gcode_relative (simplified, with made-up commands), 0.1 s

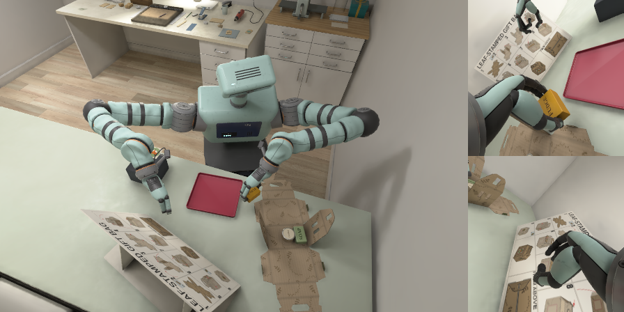R 539 -259 168, 22 10 -97, 88 40 25, 11, tips 14 23 91, 14 56 91, 6 37 62. L 463 14 113, 3 -4 -100, -61 79 -5, 50, tips 13 -7 104, 18 -69 105, 4 -70 105. Base. Camera 941 -102 872, -65 7 -76, 8 100 2

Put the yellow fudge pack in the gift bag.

T1 G91 G1 X0.0 Y0.0 Z0.0 A0.0 B0.0 C0.0 S11.3
T2 G91 G1 X12.3 Y18.6 Z-0.2 A0.0 B0.0 C7.3 S35.0
